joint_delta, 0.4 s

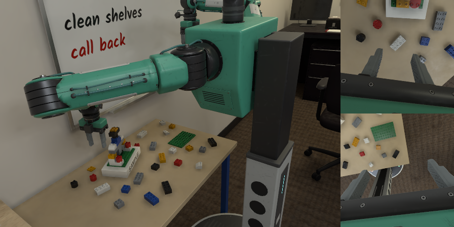R joints 120 63 -97 127 -67 98 -115, 420 -273 541, 0 0 -100, 0 -100 0, 110. L joints 87 60 -113 110 80 -67 -18, 514 333 221, 0 0 -100, -94 -34 0, 54. Torso joints 774. Base. Camera -375 888 817, 58 -69 -43, -79 -62 -6

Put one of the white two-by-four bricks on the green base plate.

R502499501498503502500500 L423494454445439606315500 T497 B500500500
